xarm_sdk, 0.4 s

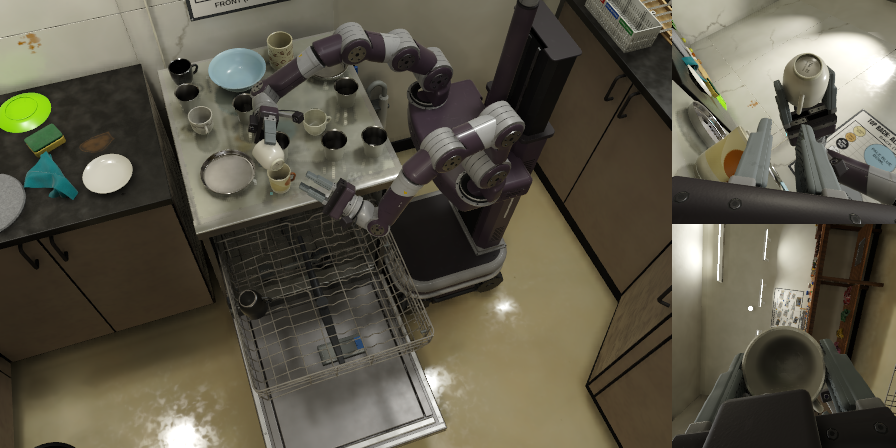R 625 42 1044, 22 97 11, 30 4 -95, 70. L 540 101 957, 72 -57 39, -63 -30 72, 26. Base. Camera 752 1006 2241, -16 -50 -85, -95 31 0
right.set_servo_cartesian([624.8, 42.1, 1044.0, -83.5, -16.6, -14.5])
right.set_gripper_position(635)
left.set_servo_cartesian([540.2, 100.9, 957.2, 61.4, -35.0, 69.0])
left.set_gripper_position(234)
base.move(0.0, 0.0, 0.0)

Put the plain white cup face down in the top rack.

right.set_servo_cartesian([630.8, 53.3, 1043.2, -78.4, -11.4, -17.8])
right.set_gripper_position(543)
left.set_servo_cartesian([557.7, 80.0, 983.9, 54.6, -30.4, 71.6])
base.move(0.3, 0.0, 0.0)
